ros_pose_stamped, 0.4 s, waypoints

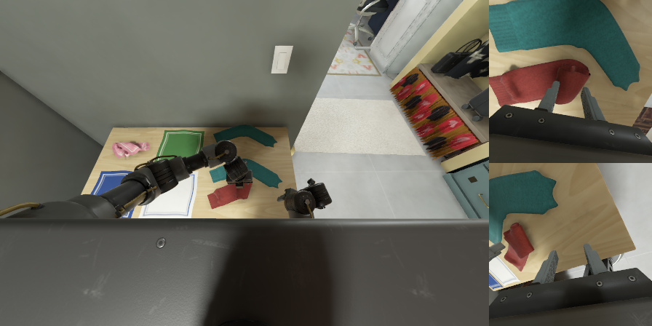R 309 -186 862, 13 32 -94, -34 -87 -35, 50. L 403 13 862, 11 -10 -99, 2 -99 10, 42. Base. Head 0 62. Camera 114 2 1612, 47 0 -88, 0 -100 0
right_pose: {position: {x: 0.3094, y: -0.1864, z: 0.8625}, orientation: {x: -0.967, y: 0.181, z: -0.035, w: 0.173}}
right_gripper: {position: 0.0500}
left_pose: {position: {x: 0.4034, y: 0.0129, z: 0.8622}, orientation: {x: 0.997, y: 0.014, z: 0.056, w: 0.050}}
left_gripper: {position: 0.0424}
base: {forward: 0.0000, left: 0.0000, turn_left: 0.000}
head: {pan: 0.001, tilt: 1.081}

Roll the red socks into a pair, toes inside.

right_pose: {position: {x: 0.3097, y: -0.1872, z: 0.8621}, orientation: {x: -0.967, y: 0.181, z: -0.035, w: 0.173}}
left_pose: {position: {x: 0.3976, y: -0.0171, z: 0.8223}, orientation: {x: 0.988, y: -0.126, z: 0.054, w: -0.071}}
base: {forward: 0.0002, left: 0.0000, turn_left: 0.000}
